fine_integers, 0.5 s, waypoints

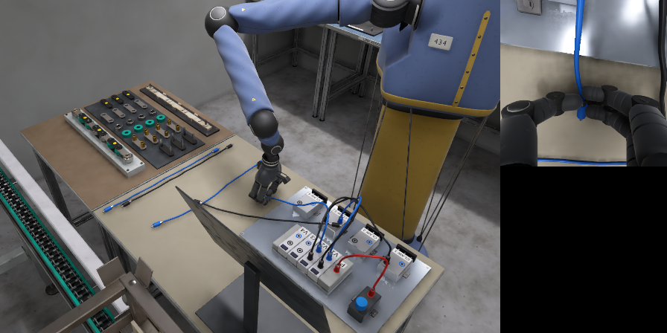R 466 -518 5, -3 -5 -100, 92 -39 -1, 0, tips 0 -13 158, 15 6 158, -15 13 159. Base. Camera 1529 -246 1087, -73 -23 -65, -31 95 2
46636,-51752,453,25972,17179,-783,50,0,-1339,15786,1517,631,15815,-1517,1291,15911,0,0,0

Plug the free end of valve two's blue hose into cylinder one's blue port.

46708,-51762,1632,25957,17172,-762,0,0,491,14556,1517,-590,15000,-1517,-513,15008,10,1,7
